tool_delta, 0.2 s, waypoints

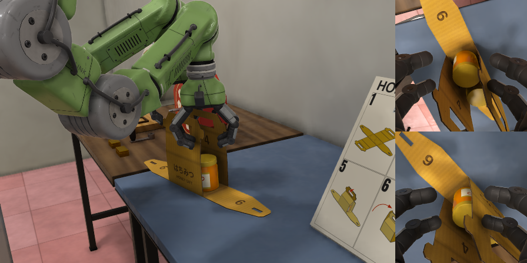R -5 317 918, 0 100 0, -100 0 6, 47, tips 18 -32 131, 18 31 131, -18 31 131, -18 -31 131. L -74 294 1076, 0 100 0, 99 0 17, 60, tips 18 38 139, 18 -38 139, -18 -38 139, -18 41 142. Base. Camera 439, -2 29 96, 100 8 0

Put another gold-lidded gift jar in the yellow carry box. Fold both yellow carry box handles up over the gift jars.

R500500499500500499499t500500500i500501500m500499500r500500500 L490499500500500483499t500500500i500500500m500500500r500497499 B500500500
